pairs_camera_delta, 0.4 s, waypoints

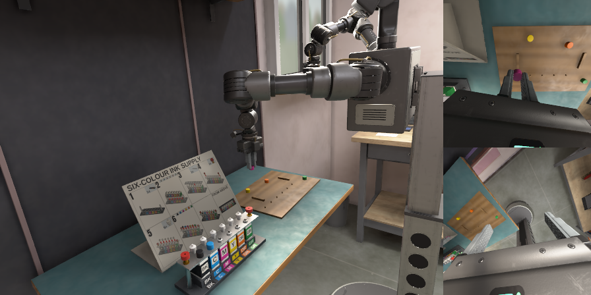R 496 -308 1487, 10 95 29, 89 -22 41, 110. L 132 78 1219, 10 95 28, 79 -25 56, 17. Base. Camera 606, -10 -95 -28

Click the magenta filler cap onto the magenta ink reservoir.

R: position x=+0 y=+0 z=+0 rotation rx=+0.1 ry=+0.0 rz=+0.0 | L: position x=-42 y=+37 z=-114 rotation rx=-0.5 ry=-3.4 rz=-1.4 grip=-9 | base forward=+0 left=+0 turn_left=+0.0
